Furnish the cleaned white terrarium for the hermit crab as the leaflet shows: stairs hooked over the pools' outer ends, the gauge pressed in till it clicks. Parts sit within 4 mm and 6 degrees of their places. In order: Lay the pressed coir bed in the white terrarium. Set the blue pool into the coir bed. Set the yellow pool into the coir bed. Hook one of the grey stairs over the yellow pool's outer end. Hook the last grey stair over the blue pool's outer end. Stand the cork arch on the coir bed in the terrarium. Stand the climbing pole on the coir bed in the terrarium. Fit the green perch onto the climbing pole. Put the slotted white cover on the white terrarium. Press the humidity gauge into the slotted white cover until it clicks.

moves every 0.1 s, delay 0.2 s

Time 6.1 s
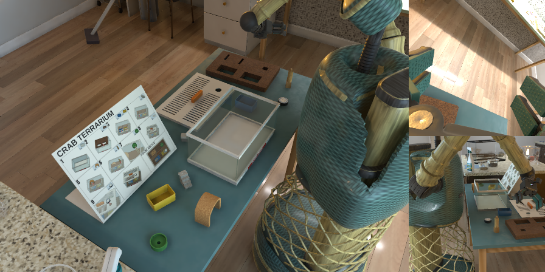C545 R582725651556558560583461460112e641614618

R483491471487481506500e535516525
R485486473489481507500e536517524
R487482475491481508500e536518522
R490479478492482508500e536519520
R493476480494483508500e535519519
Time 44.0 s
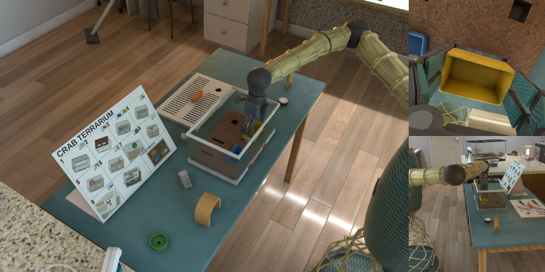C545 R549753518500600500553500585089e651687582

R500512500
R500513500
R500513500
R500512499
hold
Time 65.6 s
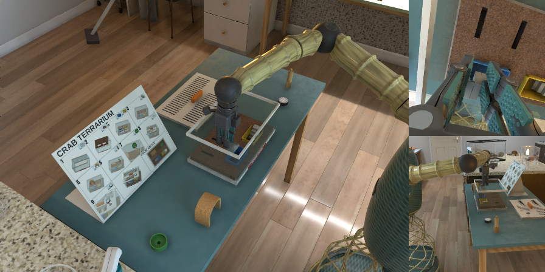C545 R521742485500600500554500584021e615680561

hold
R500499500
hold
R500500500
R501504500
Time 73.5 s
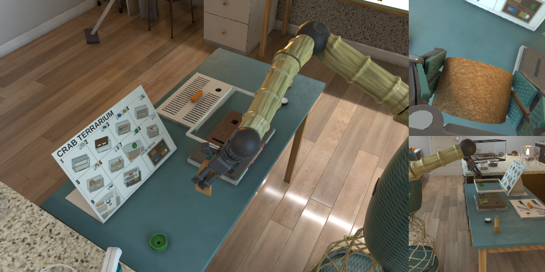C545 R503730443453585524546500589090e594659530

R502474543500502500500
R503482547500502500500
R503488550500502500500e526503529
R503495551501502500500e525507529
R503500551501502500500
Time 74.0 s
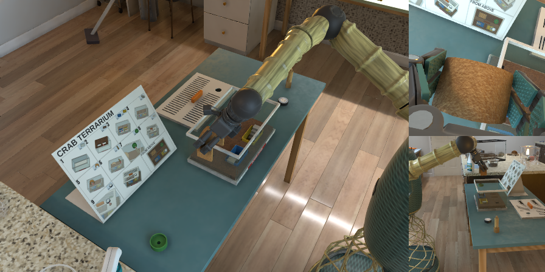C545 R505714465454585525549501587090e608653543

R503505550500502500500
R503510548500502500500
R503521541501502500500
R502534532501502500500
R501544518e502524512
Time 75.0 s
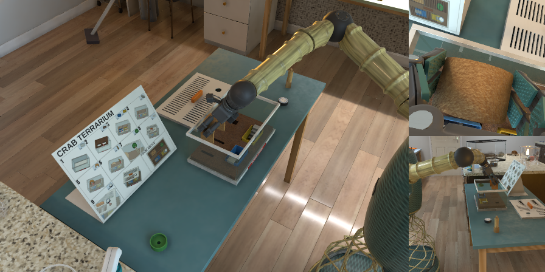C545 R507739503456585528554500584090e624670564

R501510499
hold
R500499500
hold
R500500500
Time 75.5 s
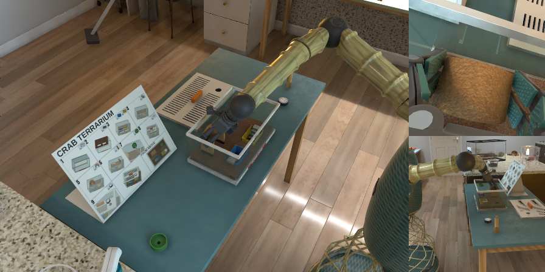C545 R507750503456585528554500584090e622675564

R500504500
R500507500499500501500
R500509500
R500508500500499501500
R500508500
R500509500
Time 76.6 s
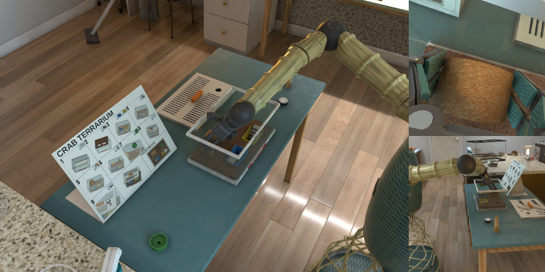C545 R507758503455585528553501585090e621679565

hold
hold
R500500500500501500512
hold
hold
hold
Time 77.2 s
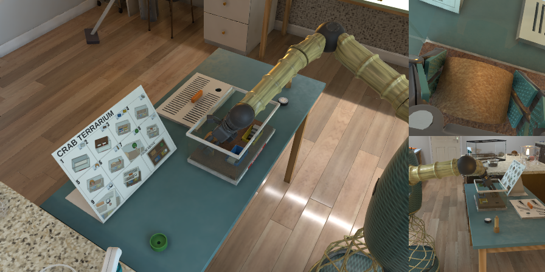C545 R507760503455585528553501584090e620680565

hold
hold
hold
hold
hold
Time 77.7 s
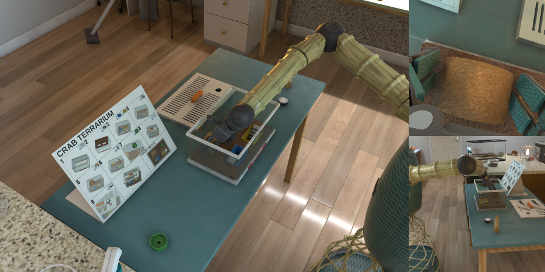C545 R507760503455585528554501584102e620680565

hold
R502492499
R504483498
R505469497
R504458497e509481501
R502450498
R502449501500500500496
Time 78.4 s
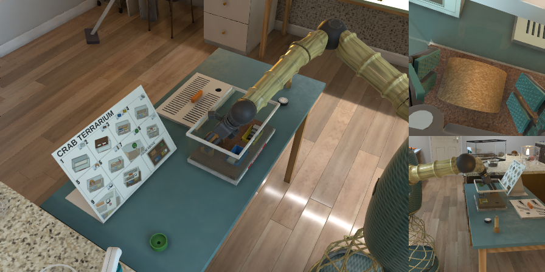C545 R508753502455585528554501584102e622676565

R510455510
R520465520500499500488
R529479531
R534490536501500501493e545503525
R536495538501500502500e549508526
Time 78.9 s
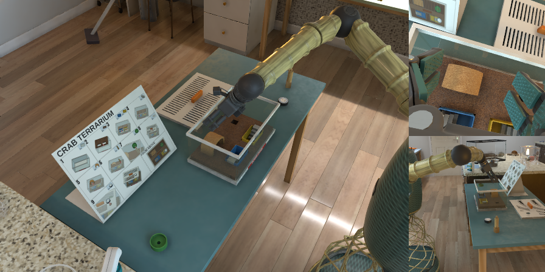C545 R514728506454584528553501585089e632665568

R536496538501499501493e550507523
R536495538e551506520
R536495537501500501494e552509518
R536496537501500501500e552511516
R536497537501499501495e554512514
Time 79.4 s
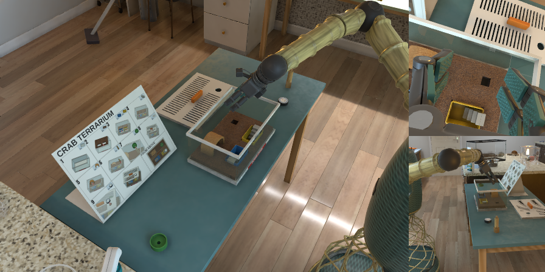C545 R533724527452583528552501585074e660667580

R536498538e555514512
R537499538501500501496e553516508
R536500537501500501500e553518506
R536502537501499501497
R536503537
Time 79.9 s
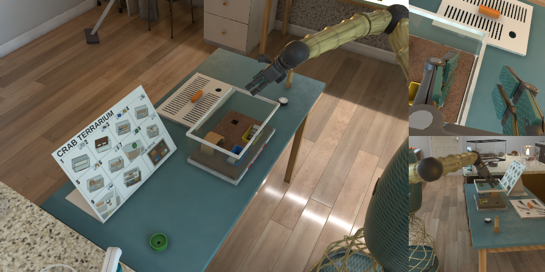C545 R554723548449581529551501586058e690675587

R537505537501500500497
R536506537501500501500
R535507537501499501500
R536508537
R536510537501500501500
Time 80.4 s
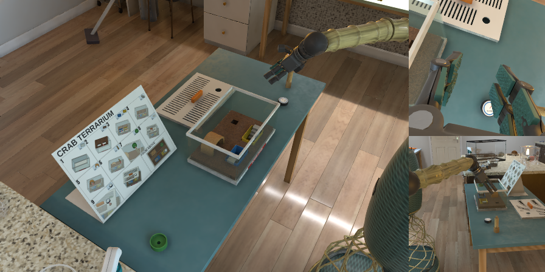C545 R574725569447579530550501587051e720687587

R535511536
R535512536501500501500
R535512536
R535513536501500501500
R533514535501499501500
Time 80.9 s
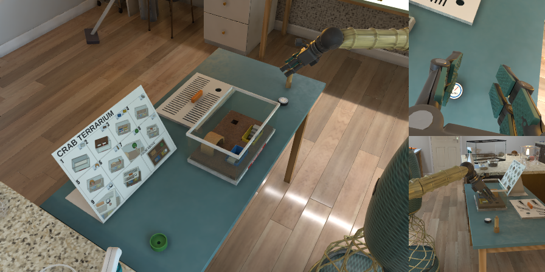C545 R594730590445578530549500587051e746701580

R528515532
R514516521
R501515509
R497509502
hold
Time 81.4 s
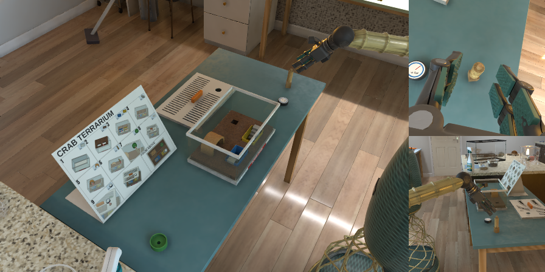C545 R610739607444577530548501588051e761711573

hold
hold
hold
hold
R497506503500499500500
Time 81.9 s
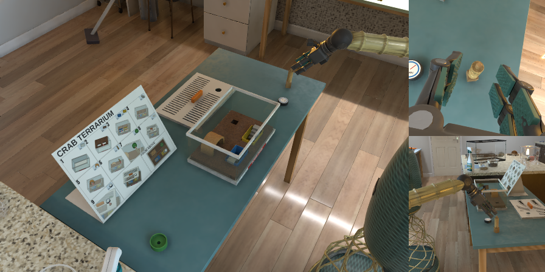C545 R609741608444577531548500588051e761710573

R493513505500498500500
R489521506
R488527506501499500500
R489524505
R492519503
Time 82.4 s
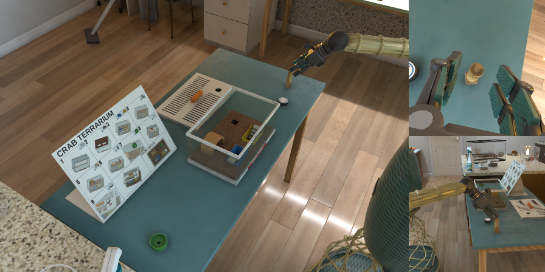C545 R607747610444577529547500589051e759710574

R495514502
R496510501
R498504500
hold
R500499499500500500466
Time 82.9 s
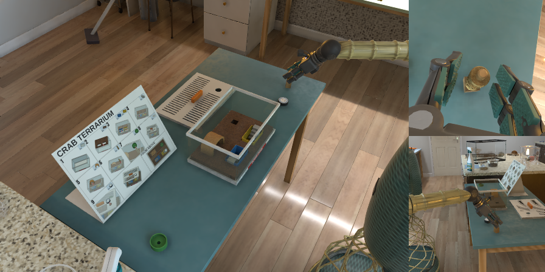C545 R603757612443577530546500589052e755708576

hold
R500500500
hold
hold
hold
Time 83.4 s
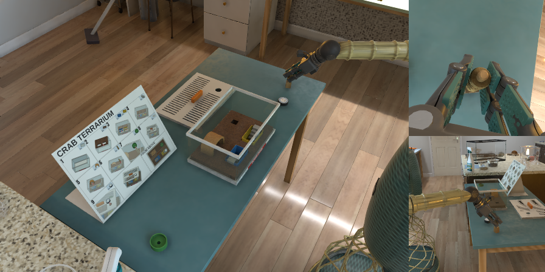C545 R603757612443577530546500589021e755708576

R499492499
R498483498
R491474489500502500500
R481470479500503500500
R473471471500505500500
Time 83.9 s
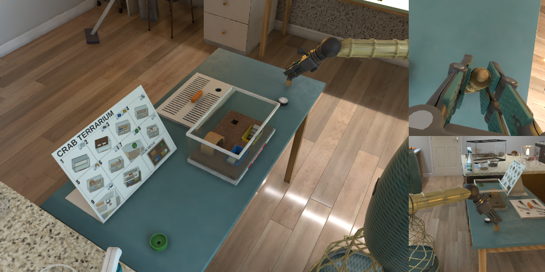C545 R602753612443577530546500589021e755708576

R469473466500506500500
R468474464500506500500e464483514
R468475465500505500500e461480512
R468476465500505500500e457477511
R468474466500506500500e456476510
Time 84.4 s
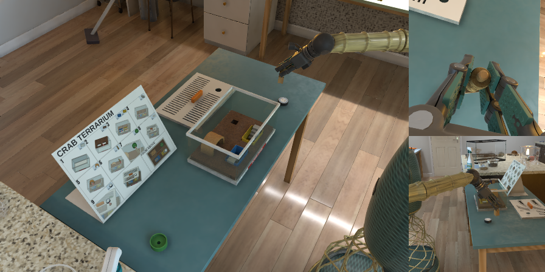C545 R587738595447577535555500584021e740699582

R468475465500506500500
R468474465500506500500
R469474465500506500500
R469475466500506500500
R469474466501505500500
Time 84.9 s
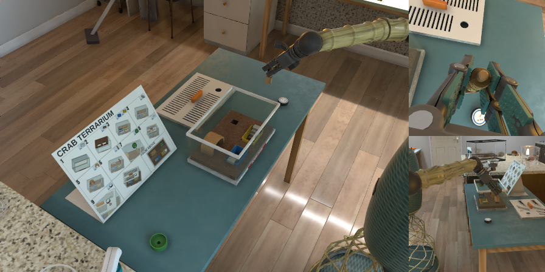C545 R569724576451577541564500577021e716685588

R469474465501505500500e450474495
R468475465500506500500
R468478465500506500500
R467486464500506501500
R467497463500506501500
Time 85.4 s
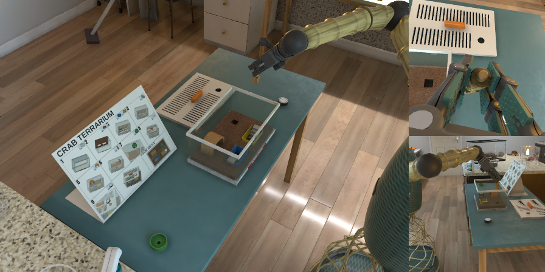C545 R551711557456577546572500569021e688670586

R471516468500505500500e451494487
R477533475500503500500e459506491
R485545484e471515496
R491549490500500501500e480519500
R495550494e484522501
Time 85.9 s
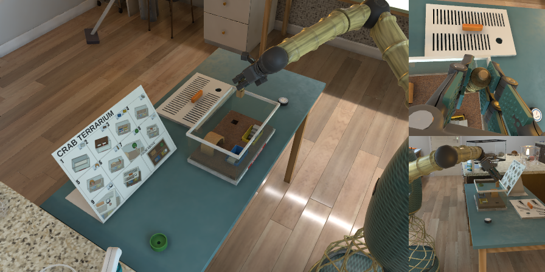C545 R536718541460577550578500562021e661663579

R497547496500500500500
R499537497
R500522498
R500510499
hold
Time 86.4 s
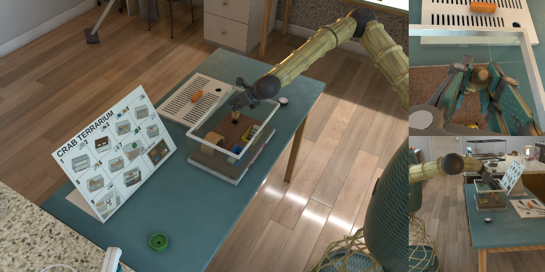C545 R533742538460577550578500562021e652673580

hold
hold
R500504501500499500500
R499510501499498500500
R499512501
R499510500
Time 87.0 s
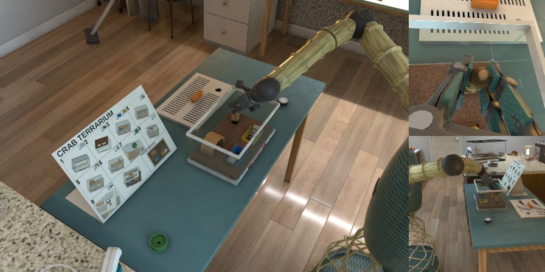C545 R533745538460577550578500563021e652675580

R500509499
R500509499
R500511500
R500513500
R500512499
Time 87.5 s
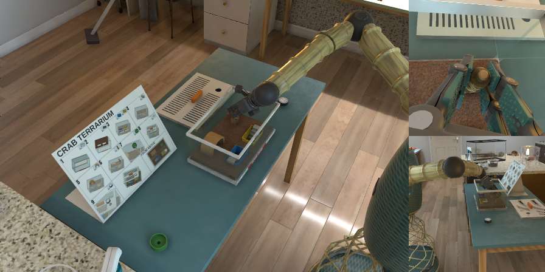C545 R533751538459577549577501563021e651677580

R500510499
R500505500
R500501500
hold
hold
R500501500500500499510
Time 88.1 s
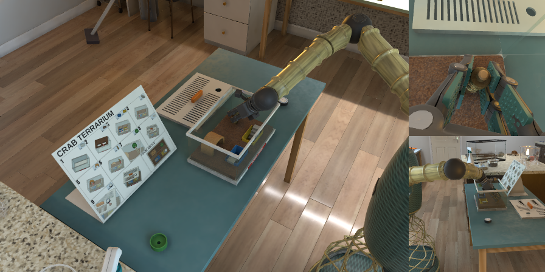C545 R533756538459577549577501564021e650680581

R500500500500500499517
R500499500500500500500
hold
hold
hold
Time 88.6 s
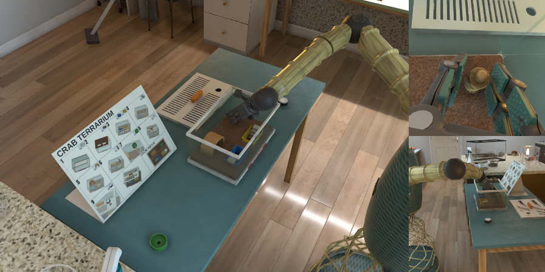C545 R533756538459577549577501564038e650680580

R501492497
R503483495
R504469495500498500500e509489501
R503459495500495500503
R501453495500493500500
R497451492500491500507
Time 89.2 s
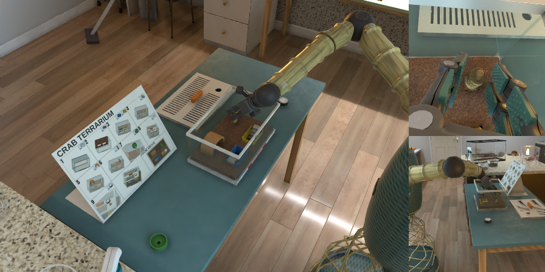C545 R534748537459577548576501565038e652677580

R491455482500488499500
R485463471500487499504e492485492
R481476461500487500500
R478486455500487500503
R477492453500488500500
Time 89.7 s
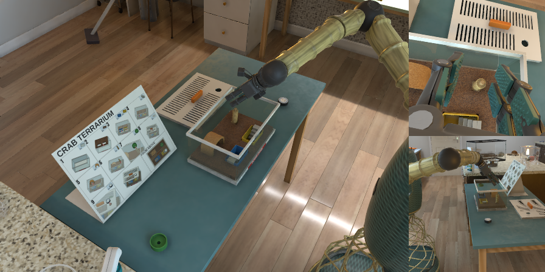C545 R531724529451578539562500578050e655666578

R477496452499488500504
R477497453500488500500e468499484
R477497453500488500504
R478497453499488500500
R478496452499488500504
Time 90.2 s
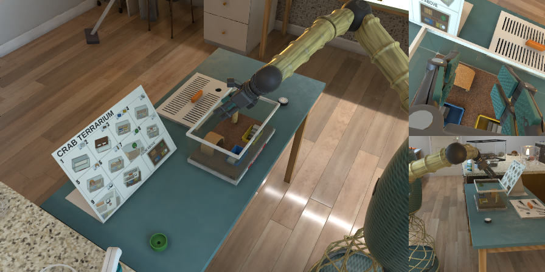C545 R518719503443578527543500590057e639662570

R478496453500488500500
R477497453500488500503e470501479
R477498453500489501500e470503478
R477498453500489501503e470503477
R478499452500488500500
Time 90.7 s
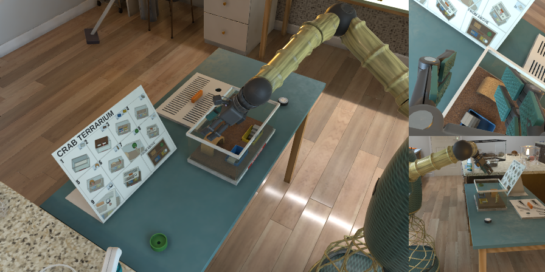C545 R506718477440579513521500598068e621660558

R478503452499489500503
R478507453499490500500
R478510454500490501500
R478513455500491501500
R479517456500491500503e472516472
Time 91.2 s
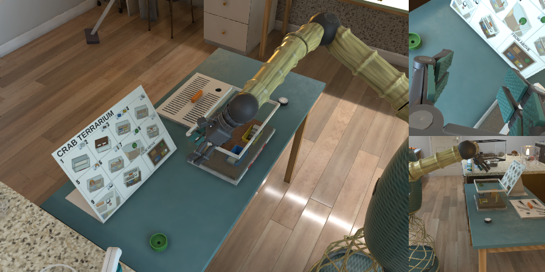C545 R493719451439579500501500600074e604662544

R480521457500492500500
R480525459499493501500
R481528460500494501500
R482530462500495501500
R482533464500496500500
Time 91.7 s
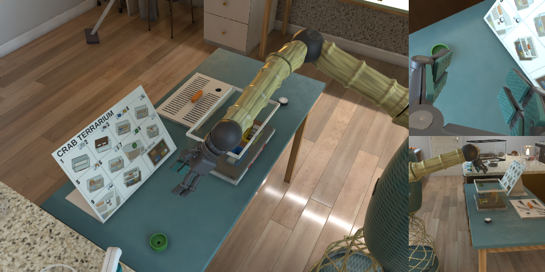C545 R481729426439579491485500599077e589669528

R483535466500496500500
R484535468500496501500
R484533472499497501500
R488527483
R492519494
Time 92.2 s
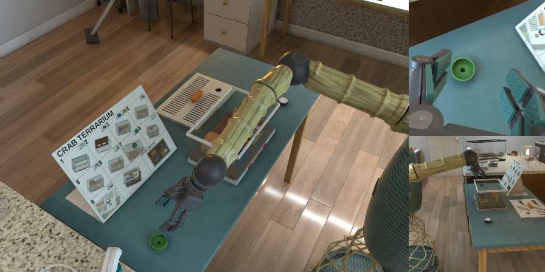C545 R471747406440579486476500597077e576681511

R496509500
hold
hold
hold
R499505500
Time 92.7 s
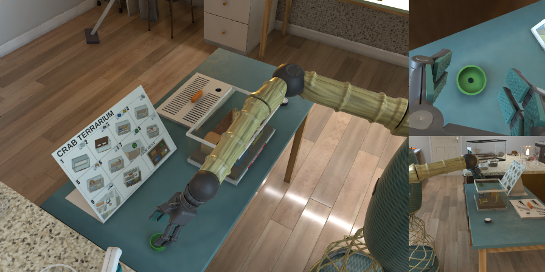C545 R467755401440579484475500597077e573687505

R498511499
R495518497
R493522497
R493519497e496516494
R495513498
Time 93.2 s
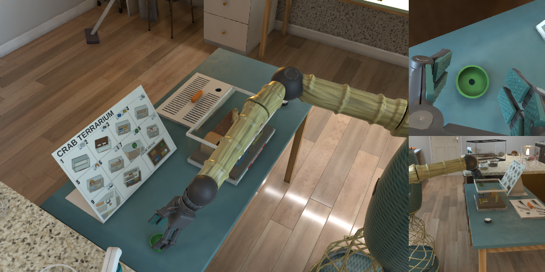C545 R466761401440579484475500597077e572689504

R497509499
R497506500
R498504500
hold
hold
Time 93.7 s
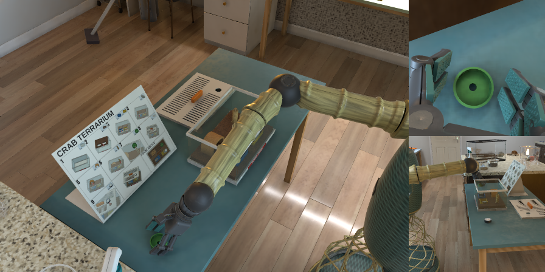C545 R463768400440579484475500597077e571695502

R501500500501500500475
hold
hold
hold
hold
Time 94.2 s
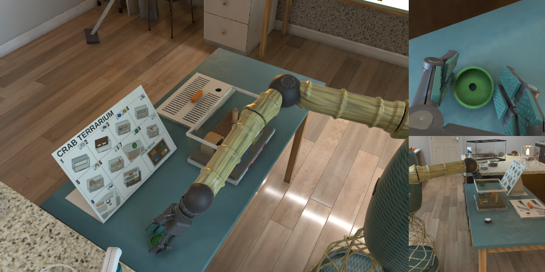C545 R463768400440579485475500597055e571695501

R500499499
R500499499500500500497
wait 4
R500492500
R501482502
R506472512500503500500
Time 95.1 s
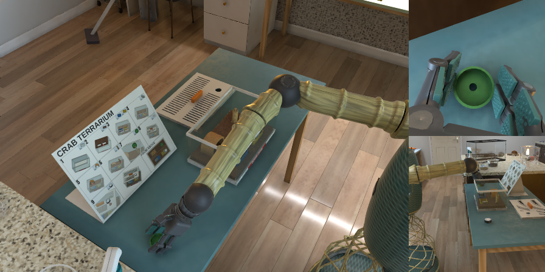C545 R463768400440579485475500597055e571695501

R511466523500506500500
R515465533500508500500
R518466538500510500500
R519467540500511500500
R519468540500511499500
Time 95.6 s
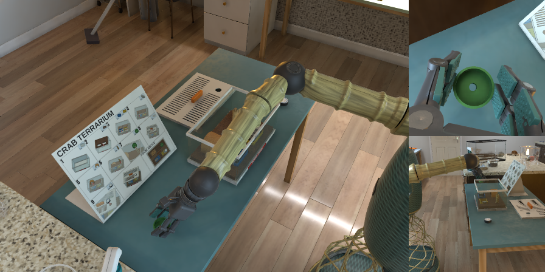C545 R467753409439579490483500598055e575685509

R519470541500511499500
R520472542500511500500
R521474543500511500500e523482529
R521475544500512499500e523485528
R521478546500512499500
